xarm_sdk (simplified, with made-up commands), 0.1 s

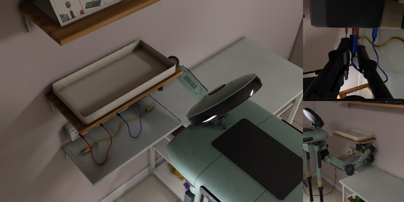R 729 -82 177, 20 88 -42, 3 -44 -90, 13. Base. Camera -290 664 1412, 53 -45 -71, -65 -76 0
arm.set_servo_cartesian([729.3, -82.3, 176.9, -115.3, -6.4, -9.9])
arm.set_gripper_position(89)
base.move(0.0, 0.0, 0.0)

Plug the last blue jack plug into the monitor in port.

arm.set_servo_cartesian([743.6, -82.0, 175.8, -115.5, -6.8, -10.6])
arm.set_gripper_position(0)
base.move(-0.1, 0.0, 0.0)
